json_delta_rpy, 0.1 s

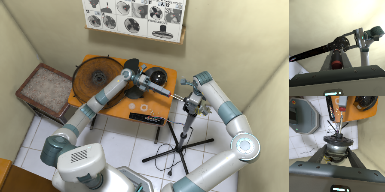R 640 -181 984, 0 -2 -100, 100 -2 0, 81. L 641 -18 955, 1 -100 3, -16 3 99, 30. Base. Camera 37 -262 2259, 36 24 -90, 50 -87 -3

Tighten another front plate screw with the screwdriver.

{"right": {"position": {"x": 0.0, "y": -0.3, "z": -0.1}, "grip": 0.56}, "left": {"position": {"x": 0.1, "y": 0.2, "z": -1.0}, "rotation": {"roll": -0.3, "pitch": 10.6, "yaw": -0.5}, "grip": 0.16}}
